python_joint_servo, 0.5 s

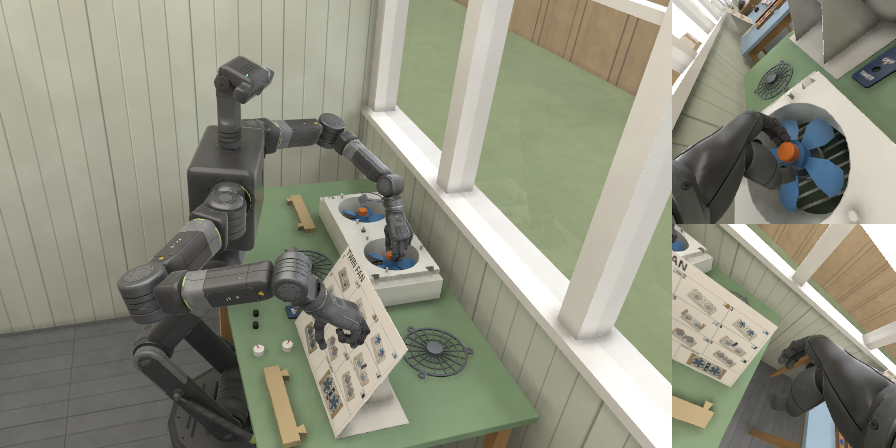R joints 88 111 -68 103 109 -74 -21, 290 -549 1147, 0 0 -100, 97 25 0, 47, tips 15 16 124, 24 77 126, 6 77 125, -10 40 66, -22 39 59. L joints 79 43 -98 90 101 -42 -33, 484 125 898, -1 2 -100, -32 95 2, 37, tips 15 -21 124, 23 -73 126, 6 -73 125, -10 -41 63, -22 -40 57. Torso joints 350. Base. Camera 229 -1436 2006, 4 84 -54, 100 0 6
right.servo_j([1.537, 1.942, -1.187, 1.806, 1.896, -1.293, -0.367])
right.gripper.move(0.047)
right.move_thumb(0.015, 0.016, 0.124)
right.move_index(0.024, 0.077, 0.126)
right.move_middle(0.006, 0.077, 0.125)
right.move_ring(-0.010, 0.040, 0.066)
right.move_little(-0.022, 0.039, 0.059)
left.servo_j([1.379, 0.752, -1.708, 1.574, 1.756, -0.736, -0.573])
left.gripper.move(0.037)
left.move_thumb(0.015, -0.021, 0.124)
left.move_index(0.023, -0.073, 0.126)
left.move_middle(0.006, -0.073, 0.125)
left.move_ring(-0.010, -0.041, 0.063)
left.move_little(-0.022, -0.040, 0.057)
torso.move(0.350)
base.move(0.000, 0.000, 0.000)

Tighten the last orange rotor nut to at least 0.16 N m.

right.servo_j([1.537, 1.942, -1.189, 1.807, 1.896, -1.291, -0.367])
right.move_ring(-0.010, 0.040, 0.065)
right.move_little(-0.021, 0.039, 0.059)
left.servo_j([1.233, 0.789, -1.559, 1.833, 0.882, -0.878, 0.683])
left.move_middle(0.007, -0.073, 0.125)
left.move_ring(-0.010, -0.041, 0.066)
left.move_little(-0.022, -0.040, 0.059)
base.move(0.000, 0.000, 0.001)
